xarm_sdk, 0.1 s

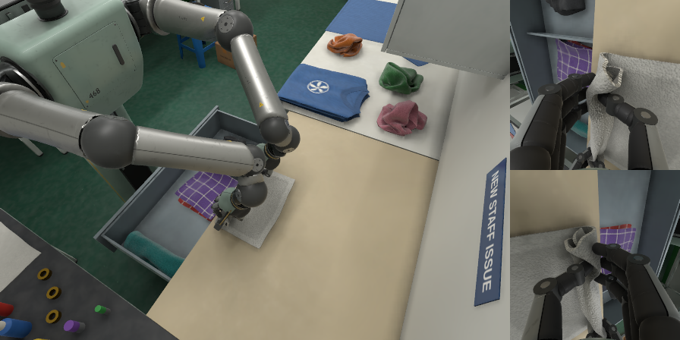R 526 -71 826, -47 2 -88, -88 -1 47, 6, tips 0 -11 141, 23 5 146, 0 13 148, -23 3 145. L 526 110 828, -48 -2 -88, 88 -1 -48, 7, tips 0 12 141, 23 -7 145, 0 -13 147, -23 -8 147. Base. Camera 832 -359 1592, -32 49 -81, 87 49 -4
right.set_servo_cartesian([525.9, -70.9, 825.7, 151.7, 1.4, -90.3])
right.set_gripper_position(41)
right.move_thumb(0.0, -10.9, 141.3)
right.move_index(23.0, 5.5, 145.5)
right.move_middle(0.0, 12.9, 147.6)
right.move_ring(-23.0, 2.9, 144.6)
left.set_servo_cartesian([525.9, 109.8, 828.5, -151.3, 1.1, 90.1])
left.set_gripper_position(48)
left.move_thumb(0.0, 12.2, 141.5)
left.move_index(23.0, -7.1, 145.5)
left.move_middle(0.0, -12.6, 147.2)
left.move_ring(-23.0, -8.4, 146.9)
base.move(0.0, 0.0, 0.0)

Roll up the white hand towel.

right.set_servo_cartesian([523.4, -71.4, 822.8, 151.5, 1.3, -90.3])
right.set_gripper_position(0)
right.move_thumb(0.0, 4.0, 133.7)
right.move_index(23.0, -4.6, 140.6)
right.move_middle(0.0, -3.4, 140.4)
right.move_ring(-23.0, -4.0, 141.5)
left.set_servo_cartesian([523.4, 110.1, 825.2, -151.3, 1.1, 90.1])
left.set_gripper_position(0)
left.move_thumb(0.0, -3.5, 134.4)
left.move_index(23.0, 1.8, 141.2)
left.move_middle(0.0, 1.6, 141.2)
left.move_ring(-23.0, 4.2, 141.1)
base.move(0.1, 0.0, 0.0)
